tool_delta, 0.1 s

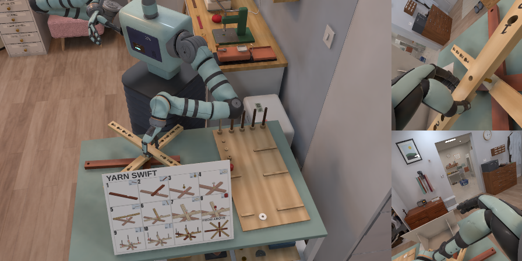R -321 687 1158, 74 42 -52, -56 -4 -83, 81, tips 13 -10 103, 18 89 104, 3 90 105. L -177 1082 941, 17 98 -13, 65 -1 76, 26, tips 13 -20 104, 19 -58 105, 4 -58 105. Base. Camera 1185, 0 72 70, 100 1 0

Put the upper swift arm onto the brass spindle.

R500499500500500500500 L505495502500501500485t503470488i499517495m500515494 B500500500
